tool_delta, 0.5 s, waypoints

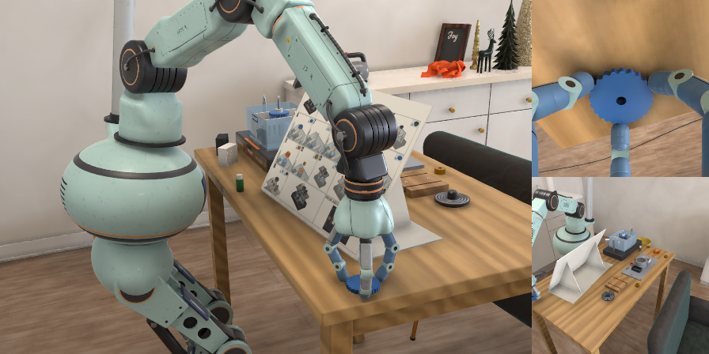R 138 481 834, 0 100 0, 83 0 -55, 53, tips 0 -34 147, 30 17 146, -31 17 146. Base. Camera 496, -1 34 94, 100 4 0

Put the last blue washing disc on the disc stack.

R500500470500500500483t500505499i494497499m505497499 B500500500
